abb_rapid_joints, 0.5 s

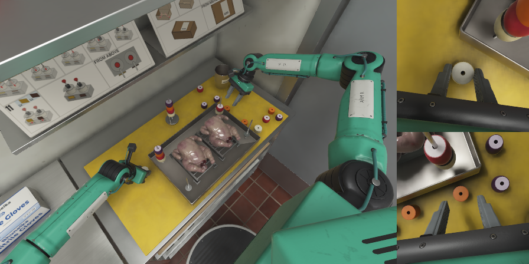R joints 95 71 -118 83 -58 60 -81, 577 -494 76, 8 42 -90, 98 -19 0, 47. L joints 82 30 -106 97 -100 46 -1, 595 27 36, 14 -40 -90, -94 -33 0, 37. Torso joints 744. Base. Camera 212 73 856, 38 -36 -86, -69 -72 0
T_ROB_R: MoveAbsJ [95.2,71.3,-118.0,83.2,-58.1,60.3,-80.6], vmax, fine, tool0;
T_ROB_R: g_MoveTo 46.9;
T_ROB_L: MoveAbsJ [81.8,30.1,-105.8,97.1,-99.7,45.8,-0.9], vmax, fine, tool0;
T_ROB_L: g_MoveTo 37.3;
Set_torso [743.9];
Set_base [0.0,0.0,0.0];

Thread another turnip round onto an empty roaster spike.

T_ROB_R: MoveAbsJ [95.1,71.2,-118.1,83.2,-58.5,60.1,-80.7], vmax, fine, tool0;
T_ROB_L: MoveAbsJ [83.4,30.6,-105.8,99.2,-99.2,46.6,-0.1], vmax, fine, tool0;
T_ROB_L: g_MoveTo 33.7;
Set_torso [746.1];
